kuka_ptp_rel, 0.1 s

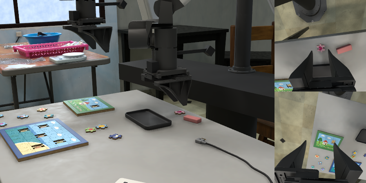R joints 16 22 80 77 92 16, 375 -203 965, 1 -3 -100, 1 100 -3, 75. L joints 41 27 103 49 90 31, 295 67 838, 1 0 -100, 17 99 0, 42. Camera 944 771 1108, -57 -79 -25, -81 59 -3

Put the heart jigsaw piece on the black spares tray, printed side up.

L: PTP_REL {A1 -0.20, A2 0.29, A3 0.90, A4 -1.31, A5 0.00, A6 -0.18}
